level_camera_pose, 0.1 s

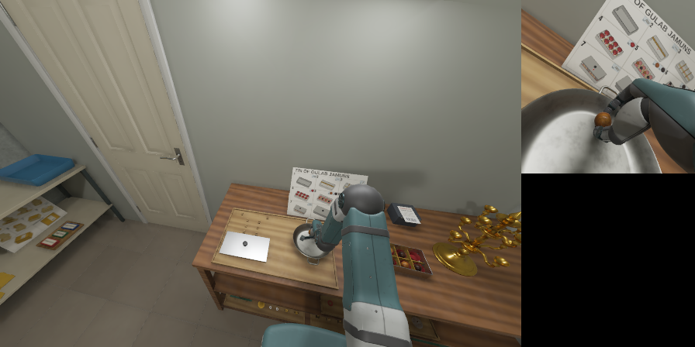R 281 854 547, -6 97 25, 32 -22 92, 15, tips 15 26 124, 15 69 126, 6 44 74. Base. Camera 890, 0 63 78, 100 0 0
R570713387494597525532478592015t500500500i500500500m500500500 B500500500

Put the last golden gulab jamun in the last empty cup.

R570712387494597525532478592000t500503499i500495499m500500497
